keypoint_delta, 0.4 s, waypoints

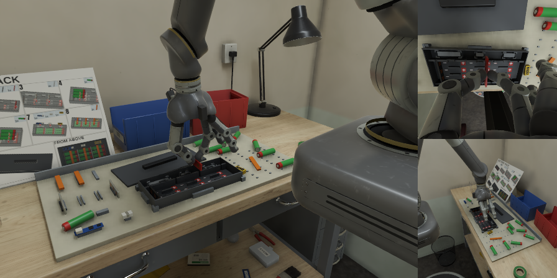R -34 344 711, 7 99 9, 84 -11 54, 0, tips 0 -14 176, 30 102 172, 0 9 178, -30 102 173. Base. Camera 436, 0 39 92, 100 -1 0

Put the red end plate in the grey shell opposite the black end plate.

R577517524502500506502500505t500505498i500501500m500493497r500500500 B500500500
